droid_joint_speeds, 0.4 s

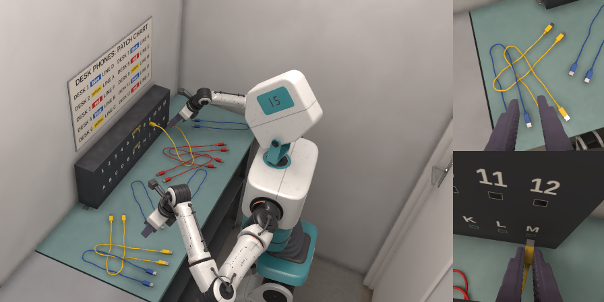R joints 65 59 -56 97 58 -74 36, 617 -369 66, 57 -4 -82, -6 -100 1, 13. L joints 110 84 -76 124 99 -96 30, 399 348 206, 40 -8 -91, -21 -98 -1, 28. Torso joints 305. Camera -20 1265 1472, 16 -73 -66, -94 -31 12

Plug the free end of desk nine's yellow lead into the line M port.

[0.01, -0.02, 0.00, -0.03, 0.00, 0.00, -0.02, 1.00, 0.00, 0.00, 0.00, 0.00, 0.00, 0.00, 0.00, 0.78, 0.000]
